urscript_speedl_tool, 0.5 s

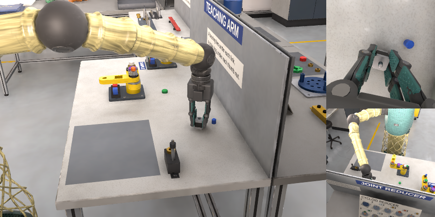R 113 619 1087, -1 100 0, 96 1 -28, 27. Base. Camera 652, -1 47 88, 100 2 0

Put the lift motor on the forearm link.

speedl(in_tool([0.019, -0.085, -0.136, -0.01, 0.01, -0.10]), a=5)
rq_move(215)
set_base([0.000, 0.000, 0.000])
